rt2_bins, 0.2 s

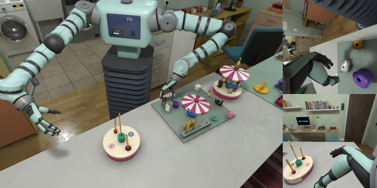R 644 -120 201, -35 62 -70, 88 47 -2, 81, tips 13 -10 103, 18 89 104, 3 90 105. L 300 303 79, 50 30 -82, -29 94 17, 33, tips 13 -17 105, 20 -62 105, 5 -62 105. Base. Camera 1002 263 711, -75 -12 -65, -18 98 2

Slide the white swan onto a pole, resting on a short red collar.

0 128 128 128 128 128 128 0 128 128 128 128 128 128 128 128 128 128 129 117 128 128 128 151 128 128 128 128 128 128 128 128 128 128 128 128
